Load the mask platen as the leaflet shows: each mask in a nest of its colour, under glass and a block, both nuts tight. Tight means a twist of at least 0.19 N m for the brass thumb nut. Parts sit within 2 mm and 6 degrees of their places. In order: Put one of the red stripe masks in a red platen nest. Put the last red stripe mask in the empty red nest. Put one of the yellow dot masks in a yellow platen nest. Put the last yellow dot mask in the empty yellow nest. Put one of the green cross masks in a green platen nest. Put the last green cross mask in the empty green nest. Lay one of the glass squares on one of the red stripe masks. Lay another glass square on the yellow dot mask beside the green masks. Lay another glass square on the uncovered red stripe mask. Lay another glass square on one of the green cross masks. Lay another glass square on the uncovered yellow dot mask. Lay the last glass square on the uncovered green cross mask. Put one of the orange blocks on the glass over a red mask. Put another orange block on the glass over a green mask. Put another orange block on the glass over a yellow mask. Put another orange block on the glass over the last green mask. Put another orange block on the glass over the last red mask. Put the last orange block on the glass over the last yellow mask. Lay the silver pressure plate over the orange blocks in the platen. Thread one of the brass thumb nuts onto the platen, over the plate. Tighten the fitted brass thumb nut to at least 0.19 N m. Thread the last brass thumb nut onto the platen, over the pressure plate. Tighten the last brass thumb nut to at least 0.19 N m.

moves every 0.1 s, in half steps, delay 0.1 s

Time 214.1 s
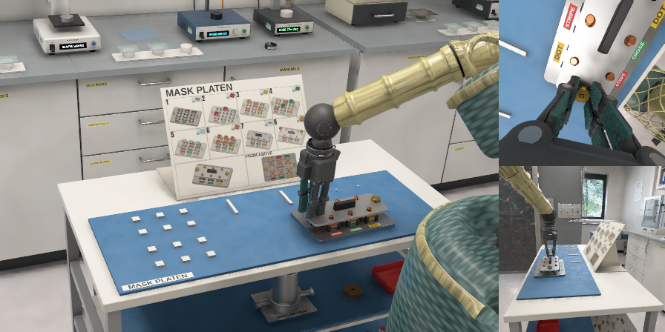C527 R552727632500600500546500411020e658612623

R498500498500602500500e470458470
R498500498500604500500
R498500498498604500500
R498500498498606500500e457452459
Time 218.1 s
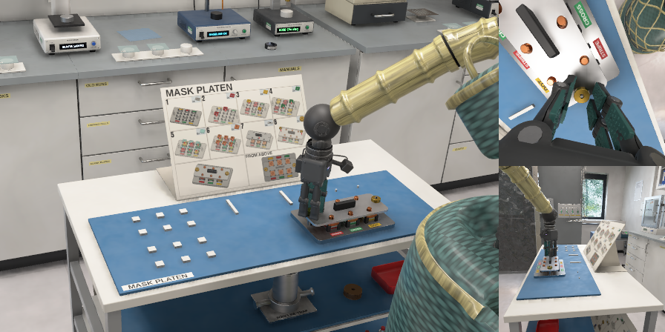C527 R552727632500600500470500405030e650601614

R500502500500400500500
R500500500500400500500e530548532
R498500498500398500500
R500502500500398500500e524544528
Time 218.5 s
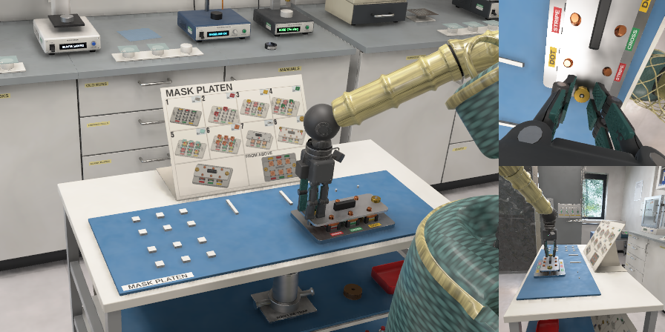C527 R552727632500600500545500411030e657611622

R500500500502398500500e522542527
R500500498502398500500
R500500498500398500500e517540521
R498500500500402500500
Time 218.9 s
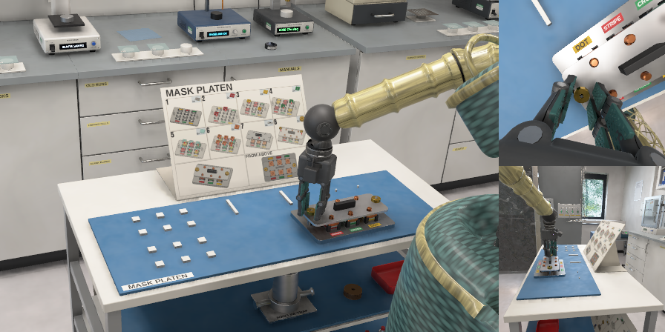C527 R552727632500600500597500477030e663622629

R500502500502416500500e513532515
R500500498500434500500
R500500498500462500500
hold
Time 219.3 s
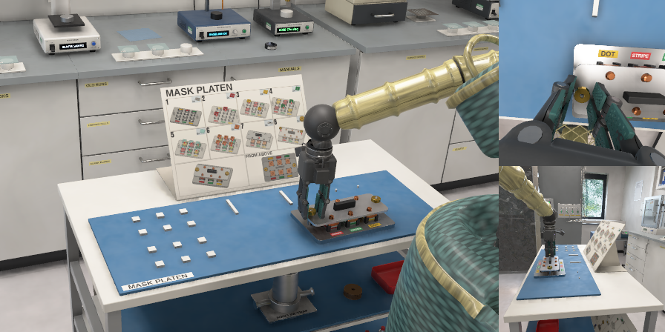C527 R552727632500600500597500524030e665627631

hold
R500500500500502500481
hold
hold
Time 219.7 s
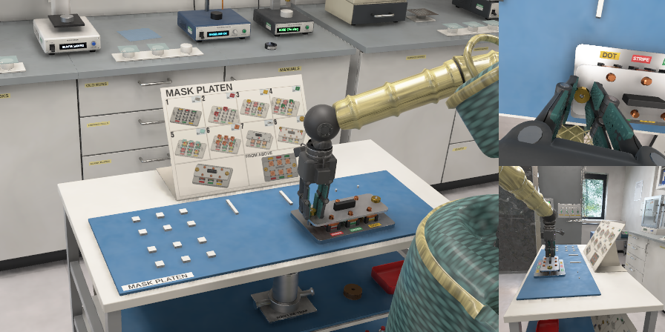C527 R552727632500600500597500526020e665627631

hold
R500500500500504500500
R500500500500528500500
R500500500500556500500e493484492
